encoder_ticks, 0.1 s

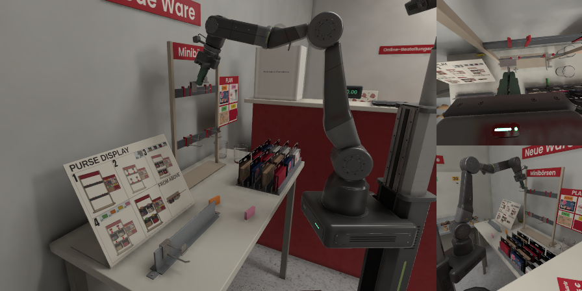R joints 18 25 53 -5 78 12, 593 -264 477, 37 -21 -90, -50 -87 0, 3. Torso joints 524. Base. Camera 534 813 524, -2 -96 -29, -100 2 1
2255,2327,2648,1990,2934,2181,3,524,0,0,2048

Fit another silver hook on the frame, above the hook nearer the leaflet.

2292,2377,2530,2004,3000,2140,0,524,0,0,2048
